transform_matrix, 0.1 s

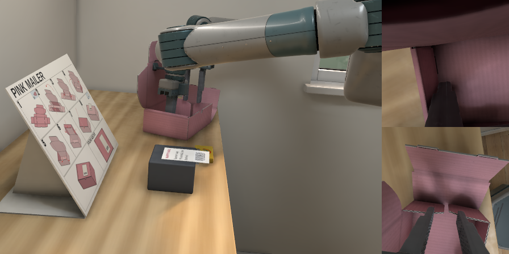R 660 -197 81, 1 0 -100, -100 -6 -1, 41. L 642 17 20, -1 15 -99, 6 -99 -15, 0. Base. Camera 37 1199 475, 39 -87 -31, -90 -43 8
right matrix: 0.065 -0.998 0.009 0.660 -0.998 -0.065 0.004 -0.197 -0.003 -0.009 -1.000 0.081; gripper: 0.041
left matrix: 0.998 0.061 -0.007 0.642 0.061 -0.988 0.145 0.017 0.002 -0.145 -0.989 0.020; gripper: 0.000
base: 0.000 0.000 0.000

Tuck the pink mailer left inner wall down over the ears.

right matrix: 0.065 -0.998 0.001 0.659 -0.998 -0.065 0.001 -0.196 -0.001 -0.001 -1.000 0.064; gripper: 0.045
left matrix: 0.998 0.060 -0.010 0.643 0.061 -0.990 0.127 0.010 -0.003 -0.127 -0.992 0.028
